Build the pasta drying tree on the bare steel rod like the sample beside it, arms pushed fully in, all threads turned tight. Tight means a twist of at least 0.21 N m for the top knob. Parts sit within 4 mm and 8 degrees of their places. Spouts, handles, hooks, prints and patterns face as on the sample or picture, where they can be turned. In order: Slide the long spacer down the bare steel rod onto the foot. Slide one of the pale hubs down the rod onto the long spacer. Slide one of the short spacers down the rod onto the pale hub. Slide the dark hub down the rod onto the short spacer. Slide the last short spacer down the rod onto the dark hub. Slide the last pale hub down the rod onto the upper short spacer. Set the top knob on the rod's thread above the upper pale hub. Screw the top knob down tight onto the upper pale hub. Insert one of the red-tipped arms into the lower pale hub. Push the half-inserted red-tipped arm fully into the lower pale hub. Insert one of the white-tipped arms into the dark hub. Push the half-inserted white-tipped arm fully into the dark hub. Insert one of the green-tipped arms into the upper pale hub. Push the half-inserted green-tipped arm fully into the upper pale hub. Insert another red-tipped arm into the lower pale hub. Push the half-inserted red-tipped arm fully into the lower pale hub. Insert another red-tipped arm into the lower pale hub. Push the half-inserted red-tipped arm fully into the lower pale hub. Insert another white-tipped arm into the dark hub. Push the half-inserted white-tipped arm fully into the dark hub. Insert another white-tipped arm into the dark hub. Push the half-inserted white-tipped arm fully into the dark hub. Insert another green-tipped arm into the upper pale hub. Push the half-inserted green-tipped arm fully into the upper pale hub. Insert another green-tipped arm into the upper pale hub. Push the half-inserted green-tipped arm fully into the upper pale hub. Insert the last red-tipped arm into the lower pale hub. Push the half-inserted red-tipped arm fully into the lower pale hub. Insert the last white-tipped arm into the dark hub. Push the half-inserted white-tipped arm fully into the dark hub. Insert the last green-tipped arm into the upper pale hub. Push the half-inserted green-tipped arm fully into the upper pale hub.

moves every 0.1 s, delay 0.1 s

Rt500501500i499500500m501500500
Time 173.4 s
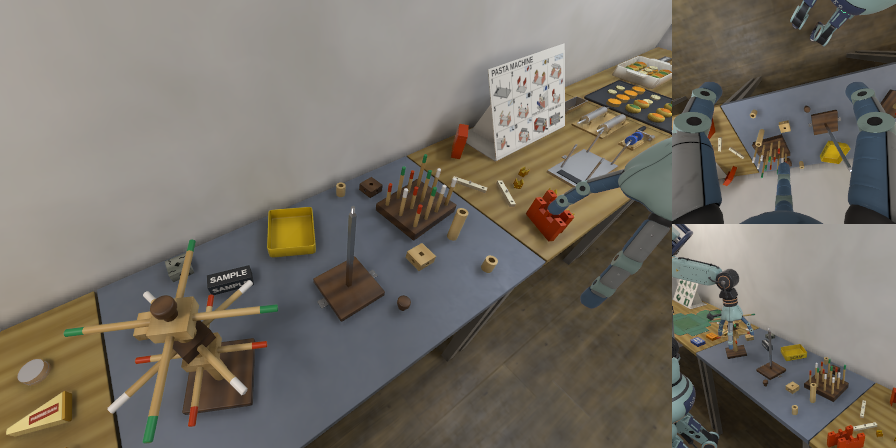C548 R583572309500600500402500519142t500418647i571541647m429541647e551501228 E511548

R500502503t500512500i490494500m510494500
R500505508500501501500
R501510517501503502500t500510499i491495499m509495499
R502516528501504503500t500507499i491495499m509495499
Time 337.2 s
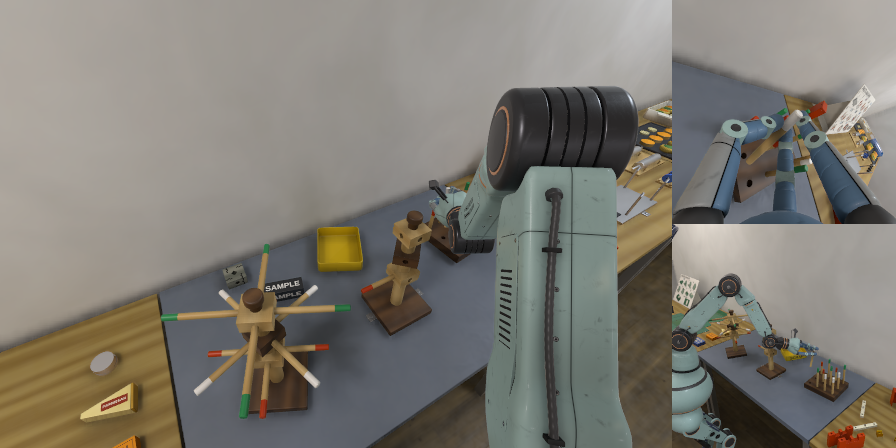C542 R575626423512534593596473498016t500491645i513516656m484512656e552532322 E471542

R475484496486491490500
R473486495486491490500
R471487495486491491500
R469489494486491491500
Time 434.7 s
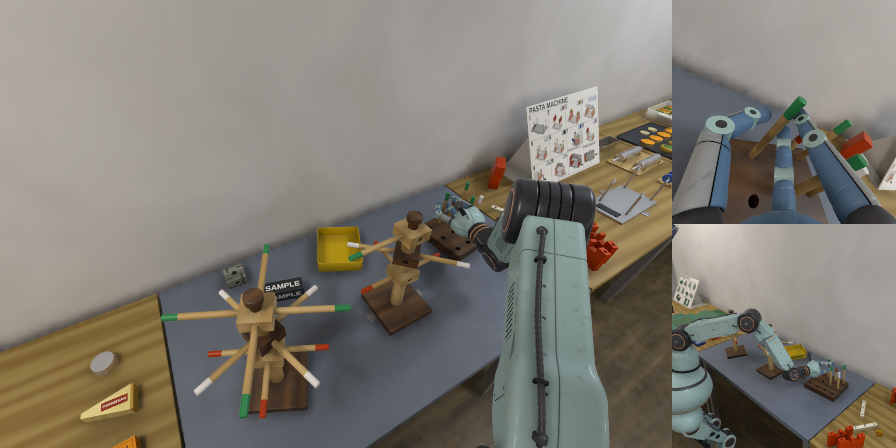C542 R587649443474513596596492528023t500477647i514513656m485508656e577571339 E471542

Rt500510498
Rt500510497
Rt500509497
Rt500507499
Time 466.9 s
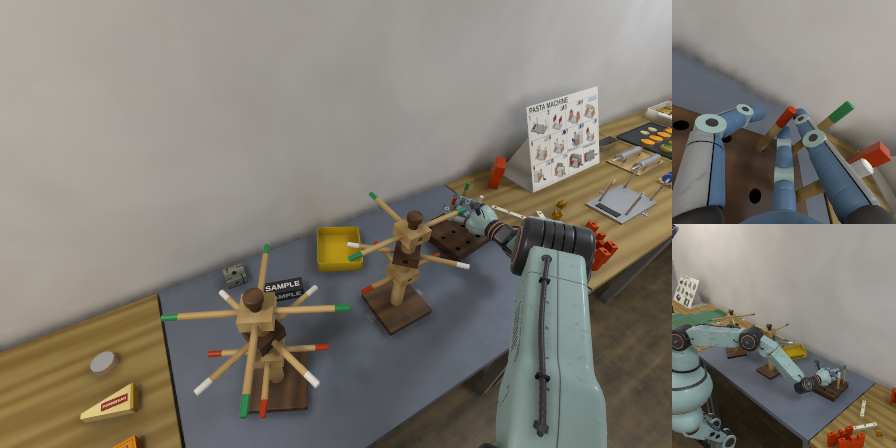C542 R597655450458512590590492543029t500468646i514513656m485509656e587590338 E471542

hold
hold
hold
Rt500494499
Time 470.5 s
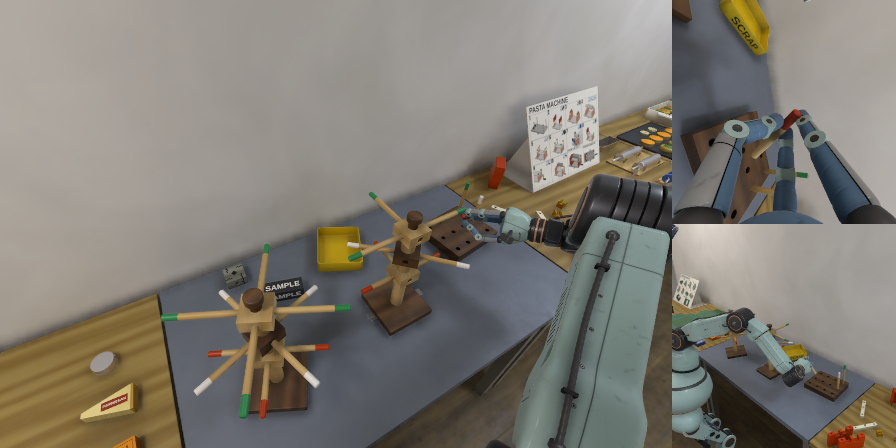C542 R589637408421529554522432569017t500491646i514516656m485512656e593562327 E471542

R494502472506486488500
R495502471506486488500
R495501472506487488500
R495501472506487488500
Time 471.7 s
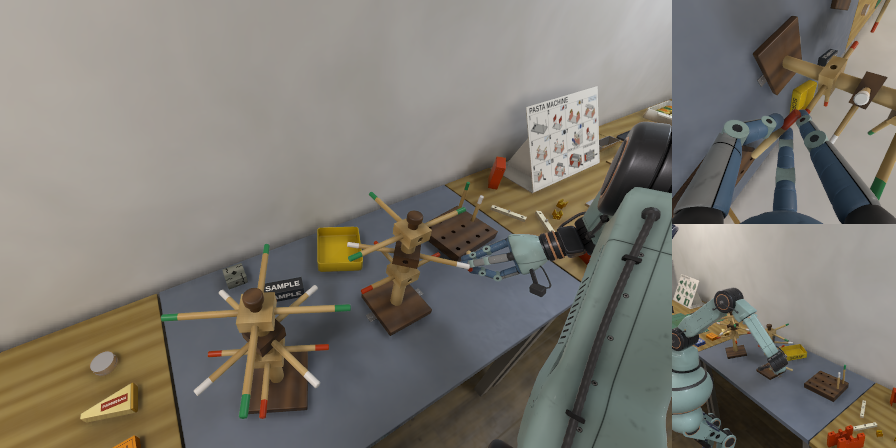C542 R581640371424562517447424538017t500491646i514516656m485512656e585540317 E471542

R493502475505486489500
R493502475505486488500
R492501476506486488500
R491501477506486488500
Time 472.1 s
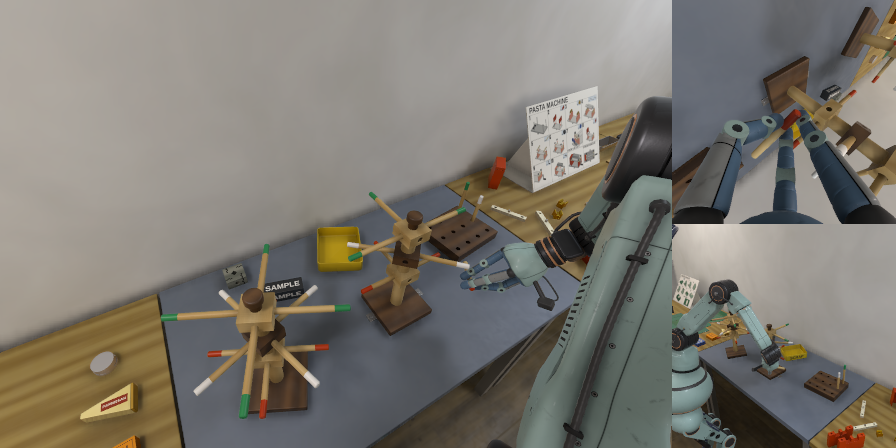C542 R578641359433574509428433518017t500491646i514516656m485512656e579532313 E471542

R491501478505486489500
R490501478505486489500
R489501480506486488500
R488500482506486488500
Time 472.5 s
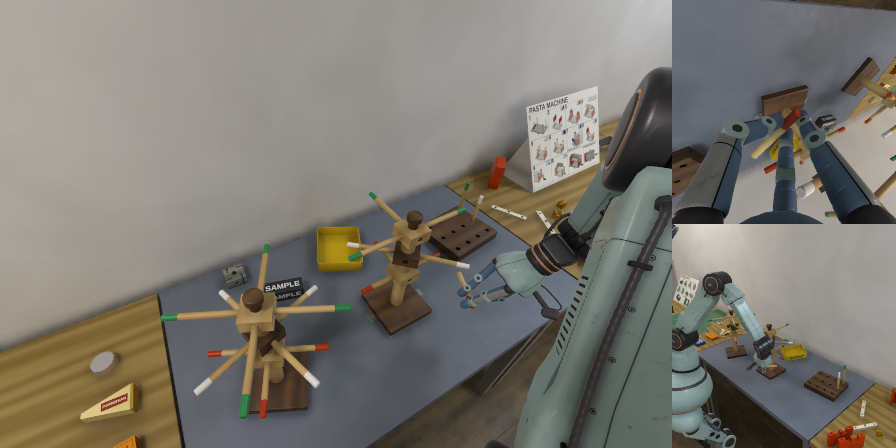C542 R574642350445584503416445496017t500491646i514516656m485512656e571524307 E471542

R487499483505486489500
R487500485505486489500
R486500487505486489500
R485499488506486489500
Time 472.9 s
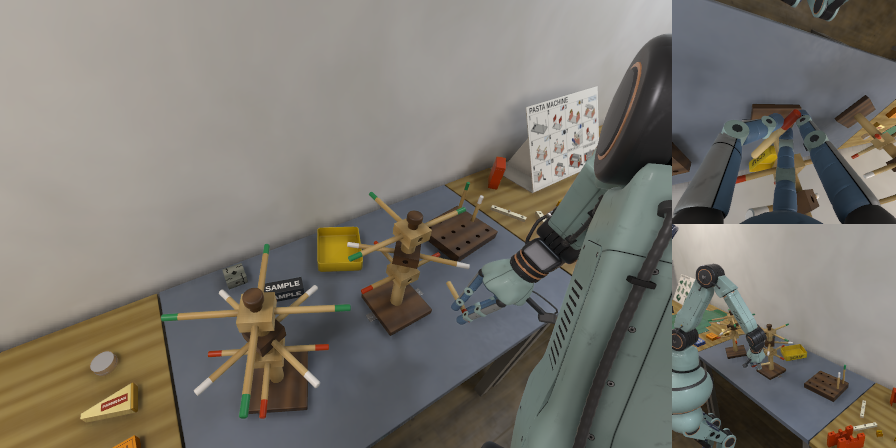C542 R569642343460592501412461474017t500491646i514516656m485512656e561517301 E471542

R483499490506486489500
R483499493506486489500
R482499497506487490500
R482499502505488491500
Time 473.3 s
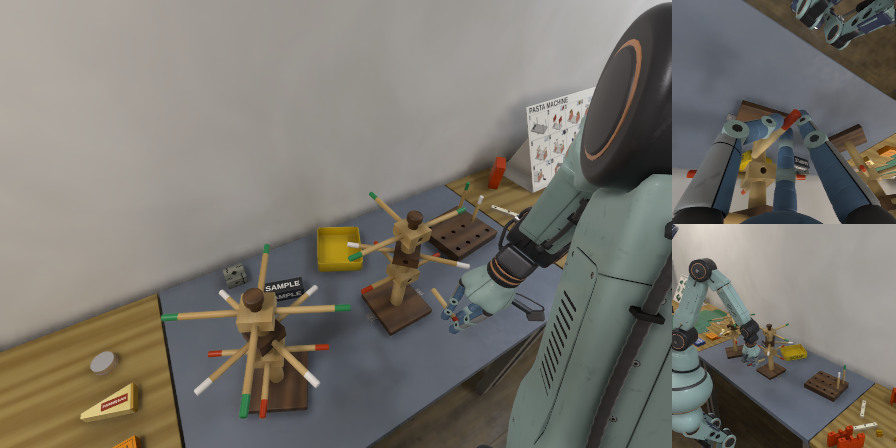C542 R563642339475597502415479452017t500491646i514516656m485512656e552512293 E471542

R483500508504491494500
R485500513503495497500
R490500513501498499500
R495500509
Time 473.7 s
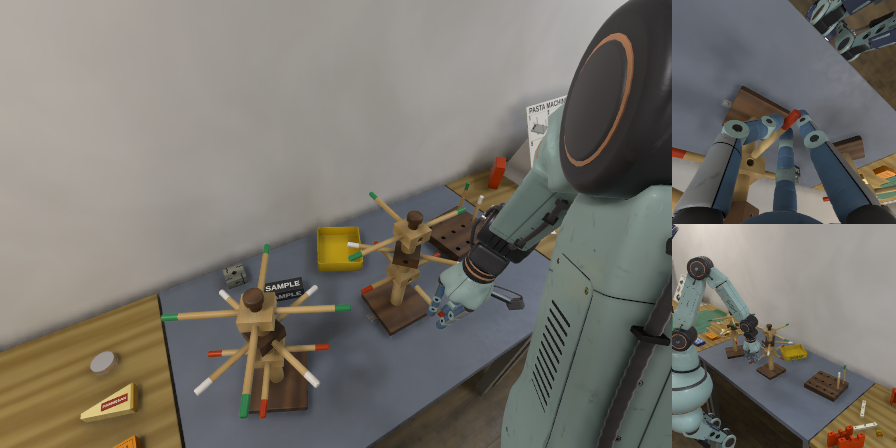C542 R556642343483598505419489442017t500491646i514516656m485512656e546510291 E471542

R498500504
hold
hold
hold
R499499501
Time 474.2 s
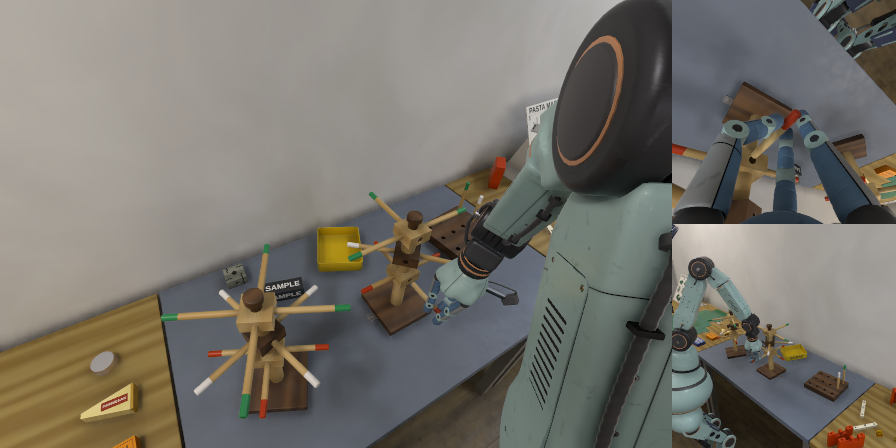C542 R555642344483598505419489442017t500491646i514516656m485512656e546511292 E471542

R499498502501499500500
R498497503
R498498503500499500500
R497500503
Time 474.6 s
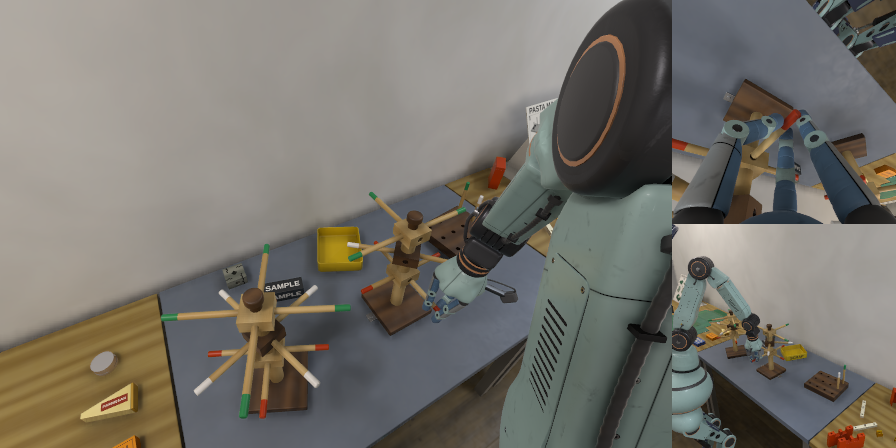C542 R554641345483598506420489441017t500491646i514516656m485512656e546511291 E471542

R497501503
R497501504
R497500504
R495499503
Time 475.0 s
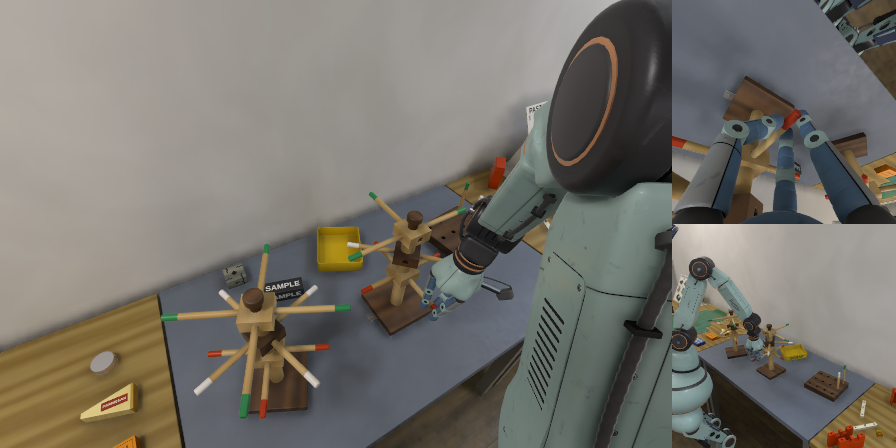C542 R553641347483598505420489441017t500491646i514516656m485512656e545511292 E471542

R494499503
hold
Rt500499501
hold
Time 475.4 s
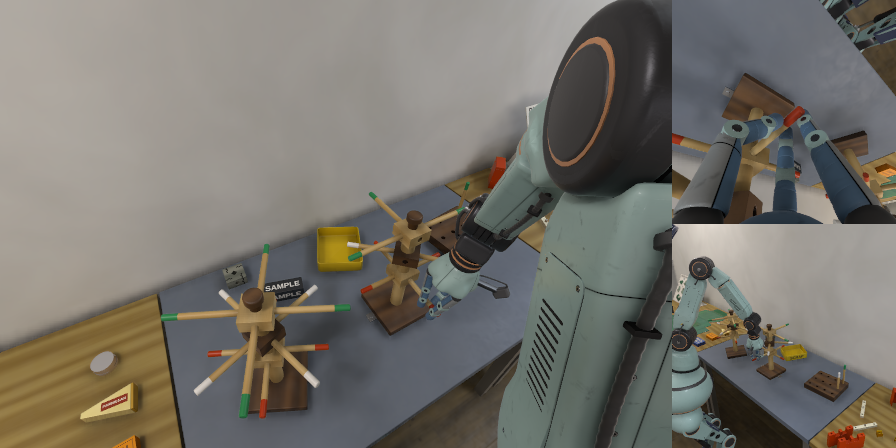C542 R552641347483598505420489441017t500490647i515516657m486511656e545511292 E471542

R499500501
Rt500495499i498496499m500498500
hold
Rt500495499m501498500
Rt500495499i501500500m500499500
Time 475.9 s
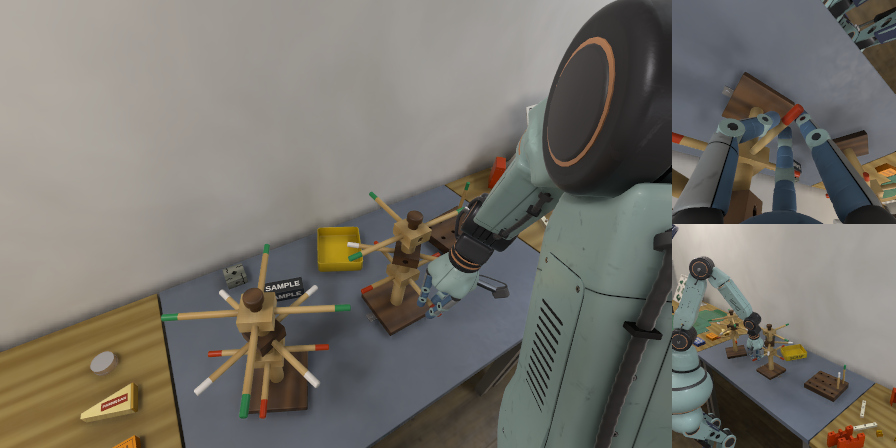C542 R551641347483598505420489441018t500485647i513513656m486510656e545511292 E471542

Rt500494499
Rt500493500
Rt500491501
Rt500490501m500499500
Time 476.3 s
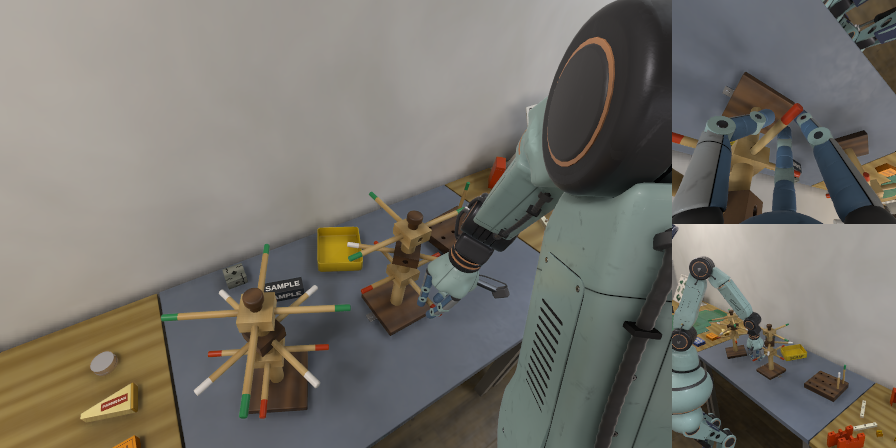C542 R551641348483598505420489441023t500478646i514513656m486509656e545511292 E471542

Rt500492501
hold
Rt500498500
Rt500501499
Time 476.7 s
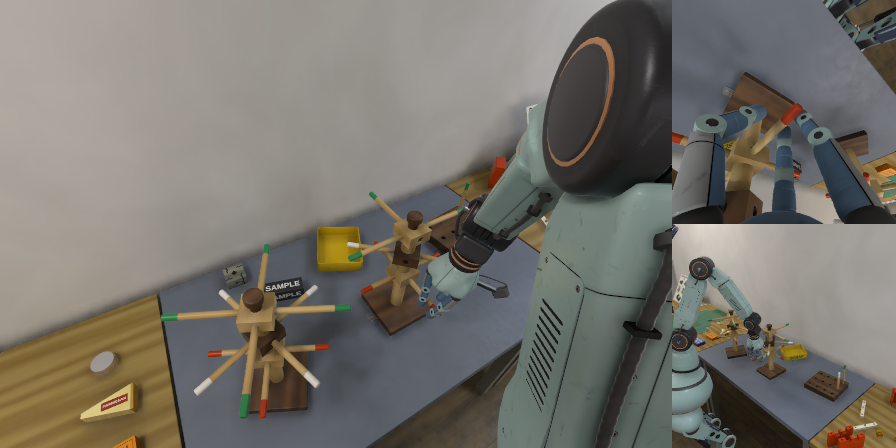C542 R551641347483598505420489441029t500468647i514513656m485509656e545511292 E471542

Rt500502498
Rt500499500
R499500499t500499500
R499500496t500500499
R503500489t500501500
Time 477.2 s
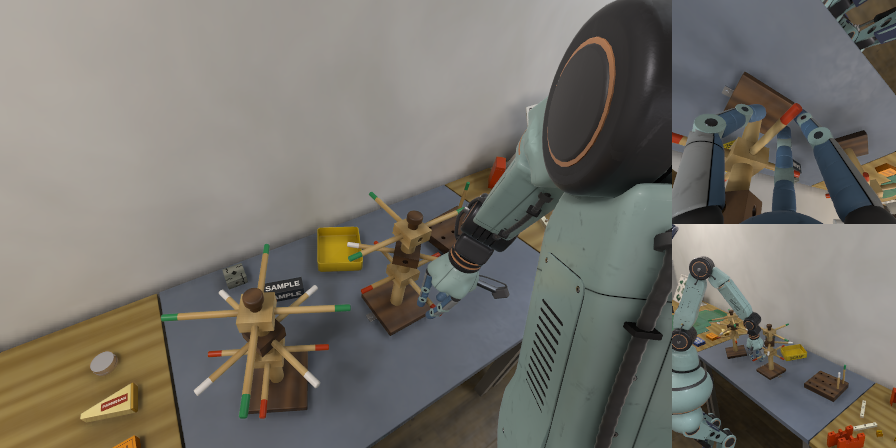C542 R551641347483598505420489441029t500468646i514513656m485509656e545511292 E471542

R507500482t500501500
R510500478t500501500
R510500479
R507500487
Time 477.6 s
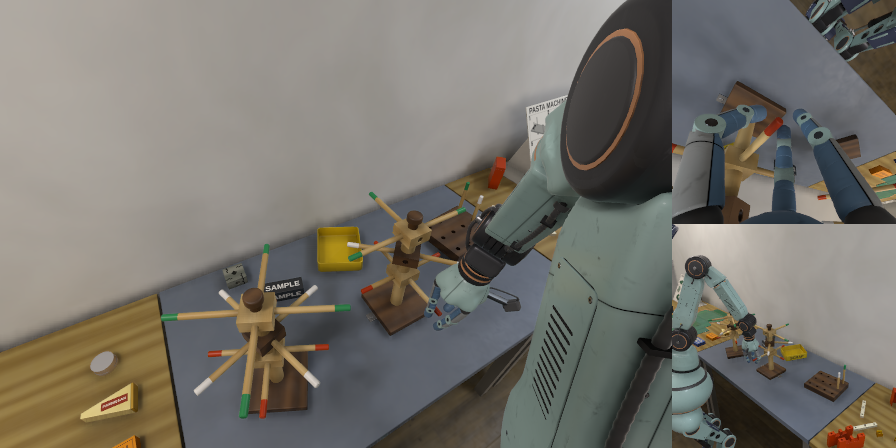C542 R554641339483598506420489441028t500469646i514513656m485508656e545510288 E471542

hold
hold
Rt500501500
R499500499
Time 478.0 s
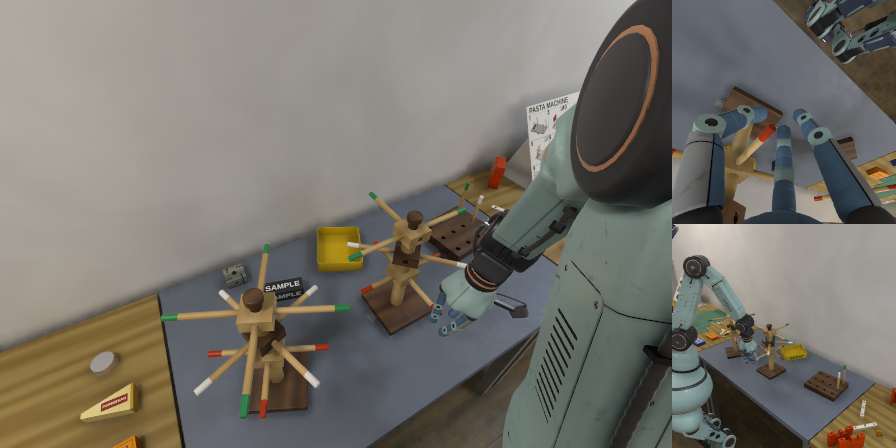C542 R556641337483598505420489441028t500470645i514513656m485508656e545509287 E471542

R497500498500502500500
R495500498499505500500
R491500496498507500500
R488500496498509501500
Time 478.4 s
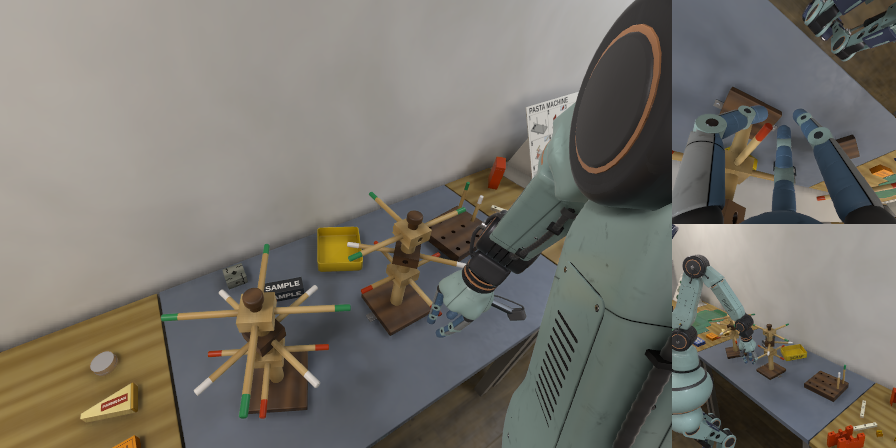C542 R554641336483598505417488445028t500470645i514513656m485508656e545509286 E471542

R489500498499508501500
R492500501499505500500
R493500506500502500500
R494500509
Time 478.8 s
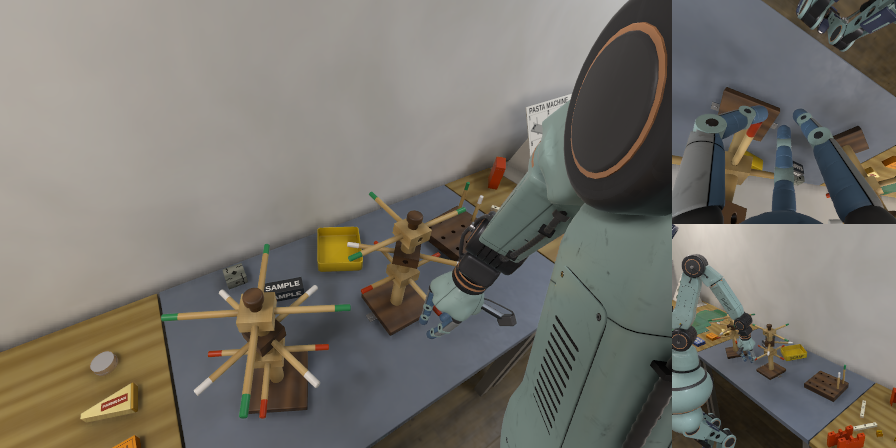C542 R550641336483598505413487453028t500470645i514513656m485508656e543508285 E471542

R496500510t500499500
R495499512
R496499512t500499500
hold
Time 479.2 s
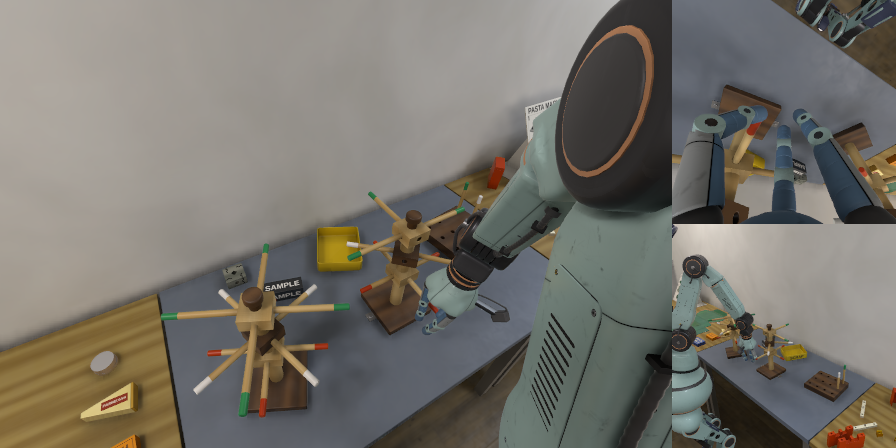C542 R548641339483598505412487455028t500470645i514513656m485508656e543509287 E471542

hold
R498500506
hold
R496499509
R495499512
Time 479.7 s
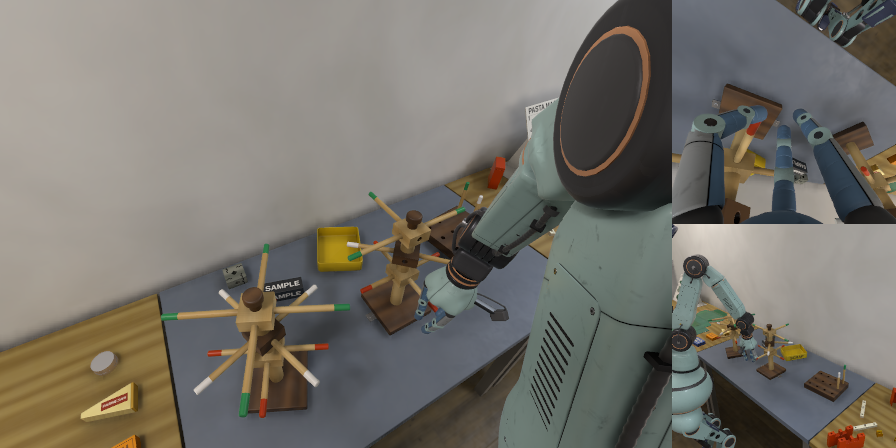C542 R548641339483598505412487455028t500470645i514513656m485508656e543509287 E471542

R495499514
R495499514
R496499511
hold
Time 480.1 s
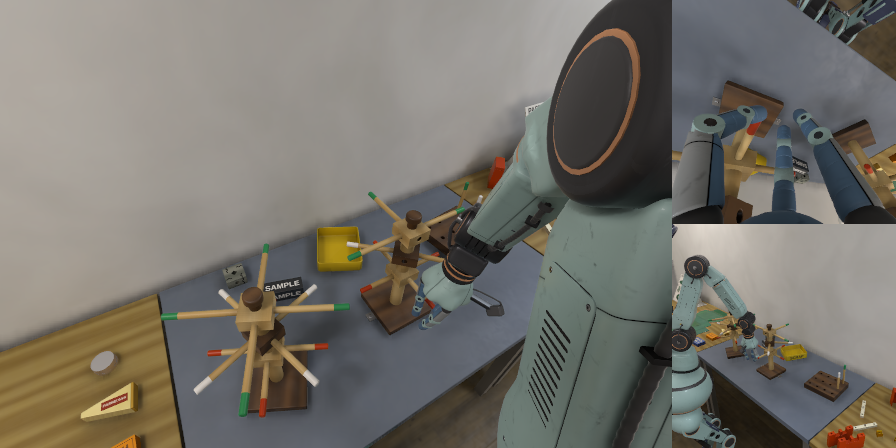C541 R547641341483598505412487455028t500470645i514513656m485508656e542509289 E471542

hold
R499500505
R501500499
R505496492
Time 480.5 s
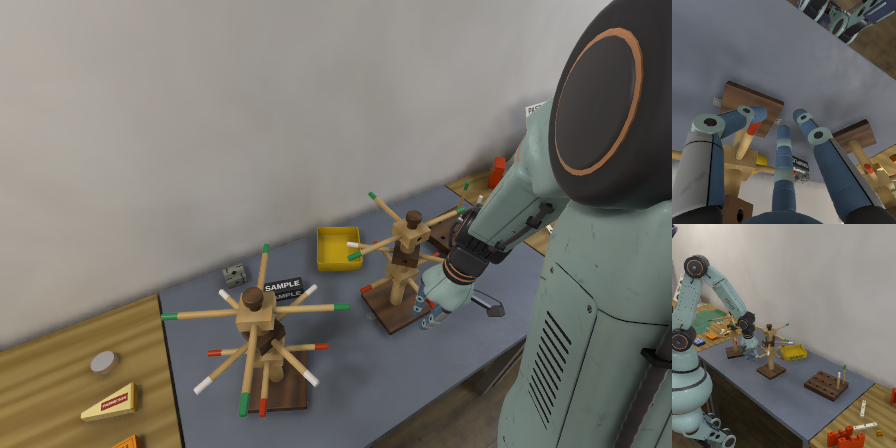C542 R547641340483598505411487455028t500470645i514513656m485508656e543509288 E471542

R510490487501499500500
R515485487502503500500
R518483491504507500500
R521486497507511500500
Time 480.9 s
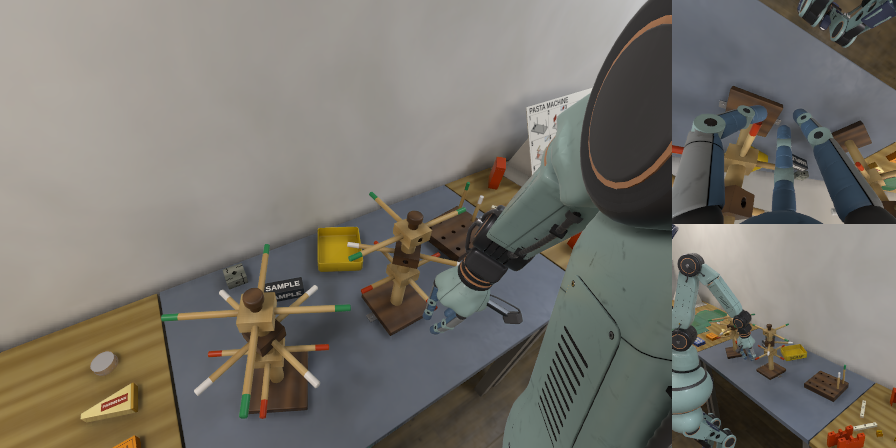C542 R552636336483598508410488457028t500470645i514513656m485508656e543507281 E471542

R523491503508514499500
R523496507508516499500
R522499509509517499500
R521501511509517499500
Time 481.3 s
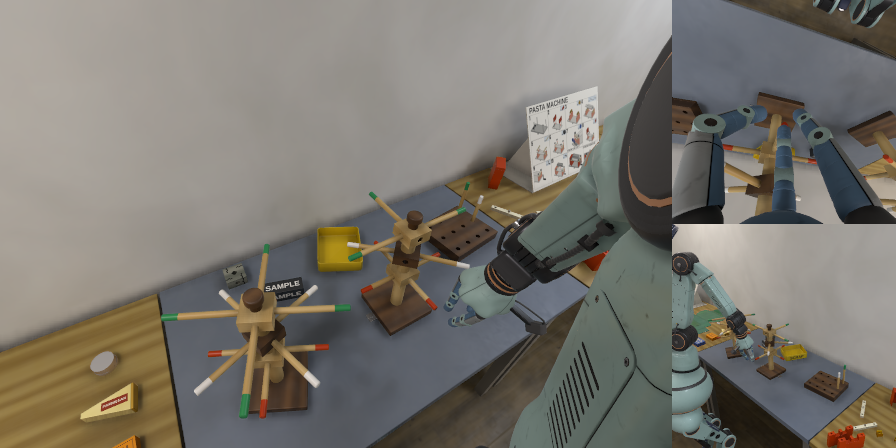C542 R562632337487596523403493476028t500470645i514513656m485508656e542505274 E471542

R521502512508517499500
R520502513508517499500
R519502514508518499500
R518502514507518499500
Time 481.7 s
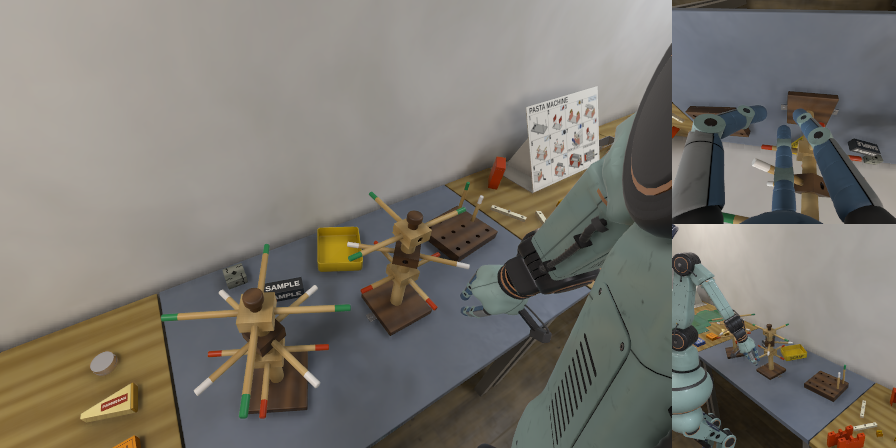C542 R571633343496593538400495501028t500470645i514513656m485508656e543506275 E471542

R518502515506518499500
R517501515506518500500
R516501516506518500500
R515500516505518500500
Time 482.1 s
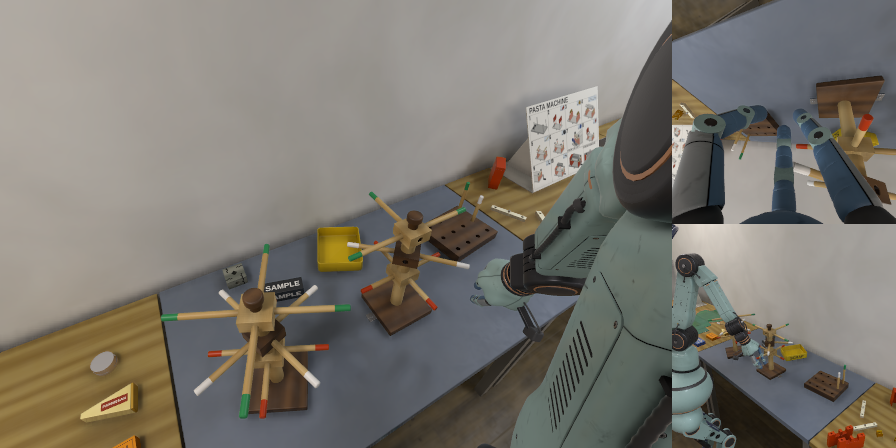C542 R579634350508589545404494528028t500470645i514513656m485508656e546507280 E471542

R515500517505518500500
R514499518505518501500
R514498518504518502500
R513497518503518502500
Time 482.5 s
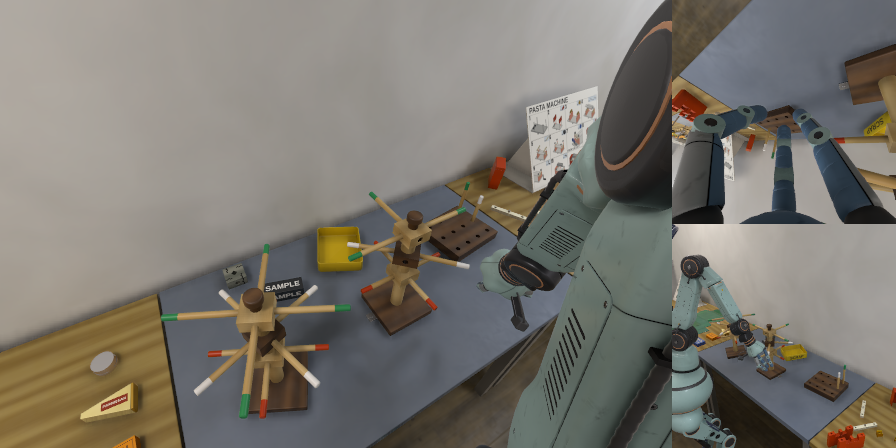C542 R586634357519586548415490552028t500470645i514513656m485508656e547508285 E471542

R512497519503518503500
R511497520503518504500
R511496521503517505500
R511496522503517506500
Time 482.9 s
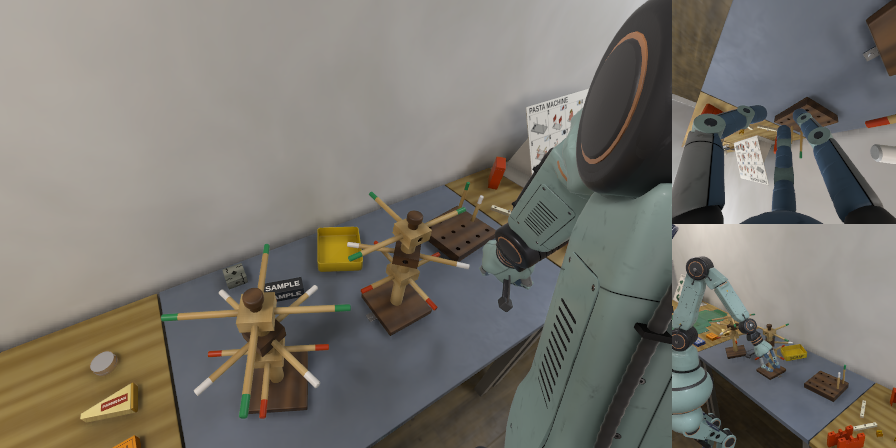C542 R591633366527585545432484572028t500470645i514513656m485508656e549510290 E471542

R510495523502517508500
R510495523502515511500
R509496523503515512500
R510497522503514513500
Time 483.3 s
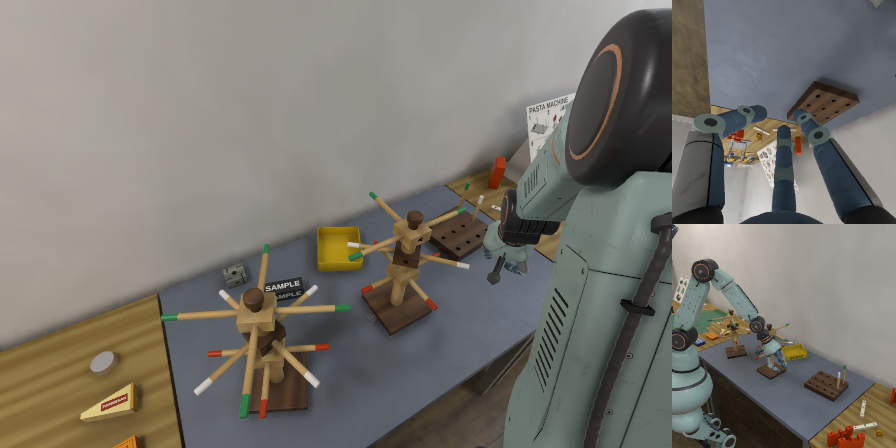C542 R596632375526588541454474585028t500470645i514513656m485508656e551513296 E471542

R510497522503513514500
R509497522504512514500
R509497521504511515500
R510497520504510516500
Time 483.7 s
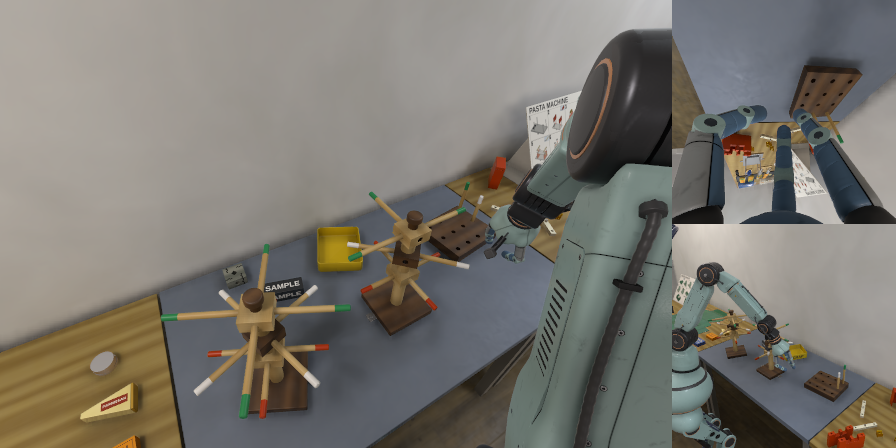C542 R599631385516590541478463590028t500470645i514513656m485508656e556516301 E471542

R510497520504510516500
R510498519505509516500
R510499518505508516500
R510499518506508516500
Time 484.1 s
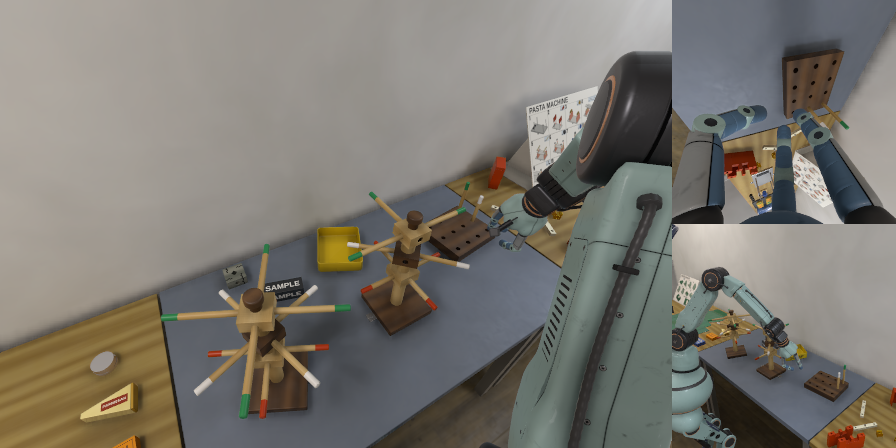C542 R603630393500589545501455589028t500470645i514513656m485508656e563521306 E471542

R510499518506508516500
R510499517506508517500
R510500517506507517500
R510500517506507517500
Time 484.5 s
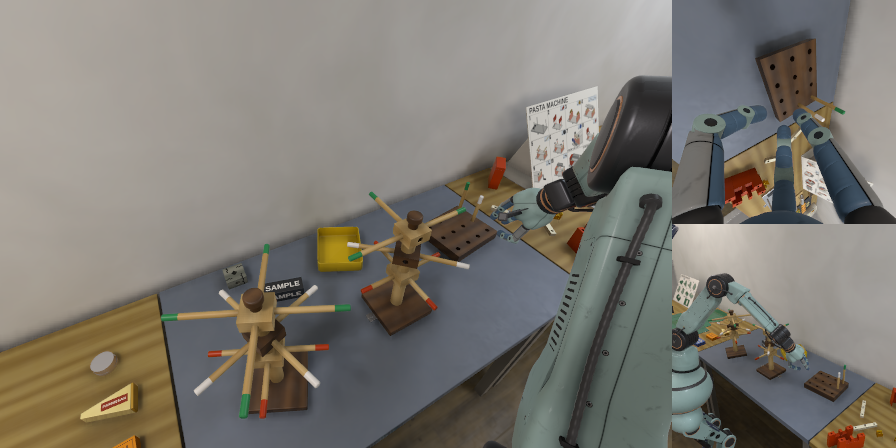C542 R607629401484583553523451584028t500470645i514513656m485508656e571527311 E471542

R510500516506507516500
R509500516507507516500
R509501516507507517500
R509502516507506517500
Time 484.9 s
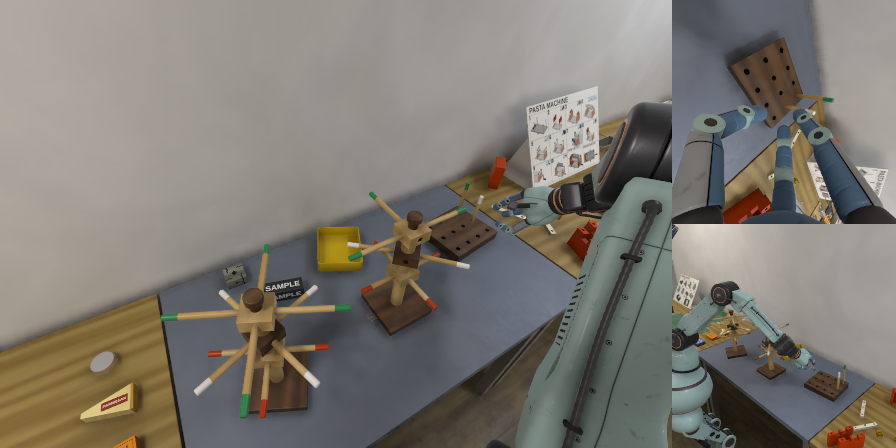C542 R611629408471572563544452576028t500470645i514513656m485508656e579534315 E471542

R509502516507506517500
R508502516507506517500
R508503516507506517500
R508503516507507517500
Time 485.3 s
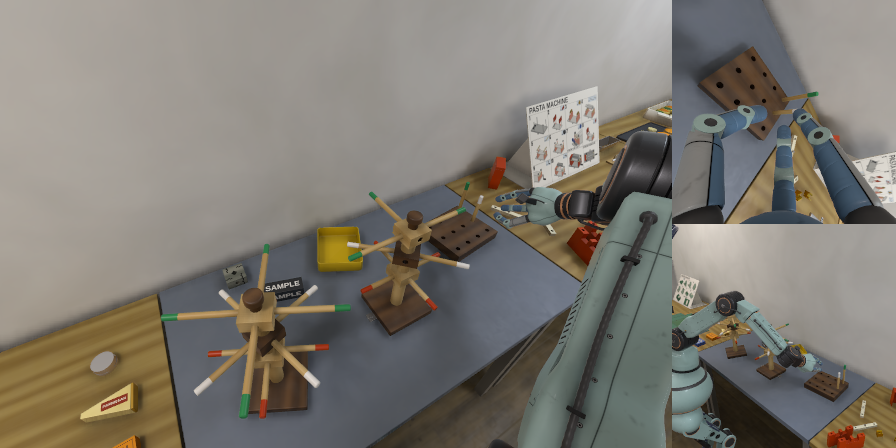C542 R614629416460557572562459567028t500470645i514513656m485508656e587543319 E471542

R508504516507507517500
R507505516507506517500
R507506516507506516500
R506507517507506516500
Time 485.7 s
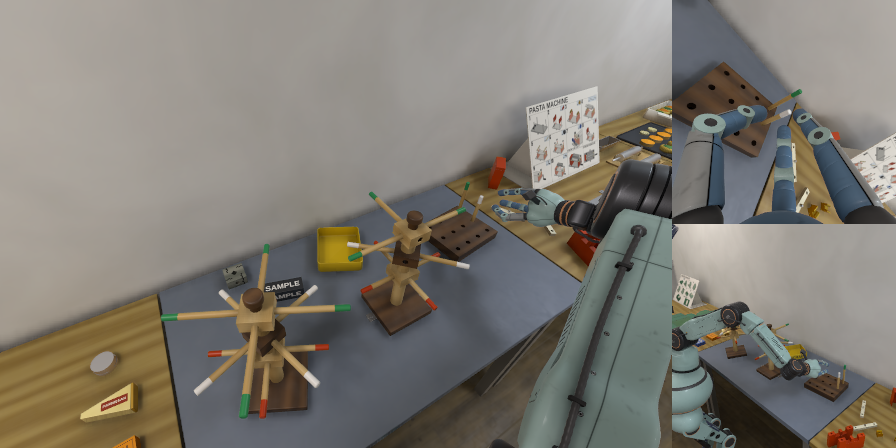C542 R617631423455538581577471557028t500470645i514513656m485508656e594554322 E471542

R504509518507506517500
R503512519507506517500
R502514519506506515500
R499516518505505510500
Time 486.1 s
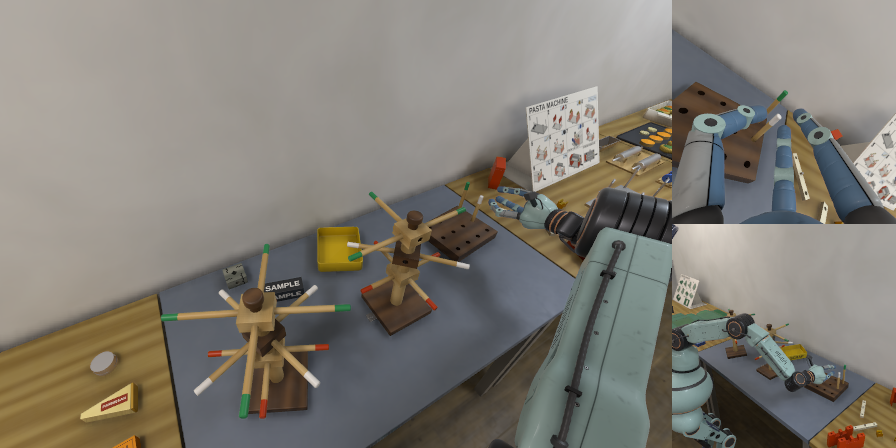C542 R619634431456519587587486547028t500470645i514513656m485508656e598567326 E471542

R496516515503503506500
R496513511
R498508506
R499504503
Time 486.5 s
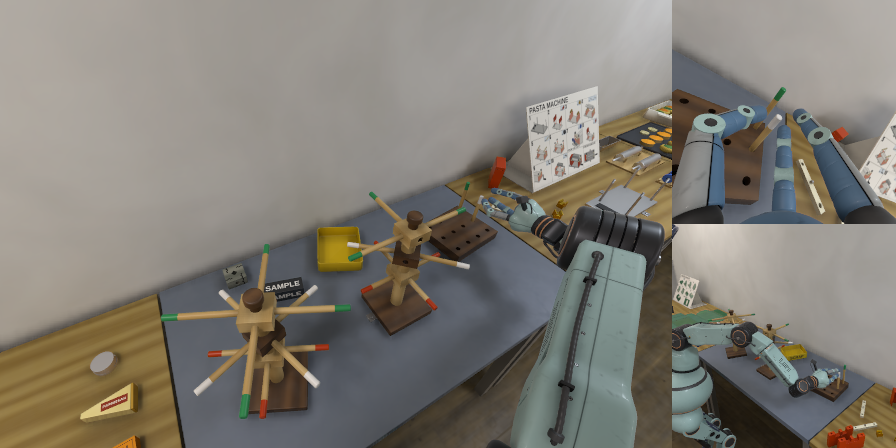C542 R618640437457513590590492544028t500470645i514513656m485508656e598578330 E471542

hold
hold
hold
R500503503
R500508506
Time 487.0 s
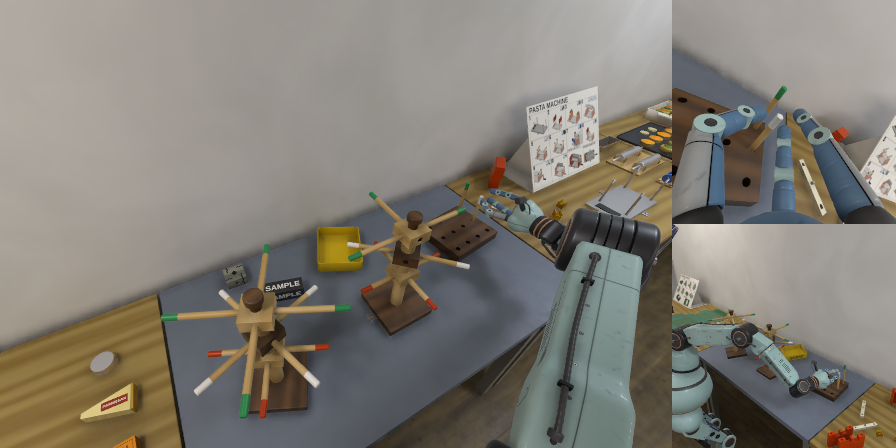C542 R618641438458513590590491544028t500470645i514513656m485508656e598580330 E471542

R499514510501500500500
R498517512
R496515512
R494512510
